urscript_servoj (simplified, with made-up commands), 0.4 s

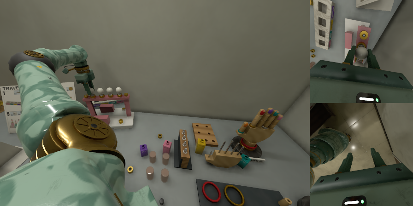R joints 61 89 -61 132 117 -102 44, 332 -376 144, -1 0 -100, 51 -86 0, 54. L joints 56 115 -72 52 148 -102 119, 111 802 241, 1 -1 -100, 51 86 0, 34. Torso joints 309. Base. Head 58 34. Camera 125 76 564, 44 70 -56, 85 -53 0
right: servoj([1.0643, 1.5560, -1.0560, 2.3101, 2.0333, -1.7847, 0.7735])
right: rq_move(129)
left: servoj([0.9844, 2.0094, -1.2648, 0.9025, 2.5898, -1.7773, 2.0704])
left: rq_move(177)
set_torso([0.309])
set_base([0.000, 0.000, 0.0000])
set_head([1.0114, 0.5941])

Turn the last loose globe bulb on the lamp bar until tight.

right: servoj([1.0632, 1.5596, -1.0569, 2.3095, 2.0316, -1.7795, 0.7676])
left: servoj([1.1404, 1.9905, -1.2538, 0.9086, 2.4798, -1.8731, 1.3997])
left: rq_move(199)
set_base([0.000, 0.000, 0.0001])
set_head([1.0085, 0.5946])
